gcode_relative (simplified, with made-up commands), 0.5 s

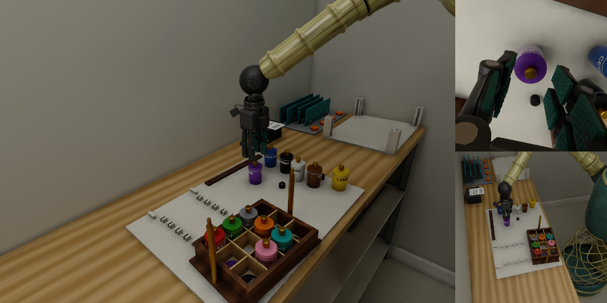R 775 -77 987, 1 1 -100, 4 -100 0, 44. Base. Camera 186 482 1390, 71 -54 -44, -63 -78 -6

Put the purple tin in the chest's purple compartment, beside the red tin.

G91 G1 X-2.5 Y-0.5 Z-29.5 A0.0 B0.0 C0.0 S29.4
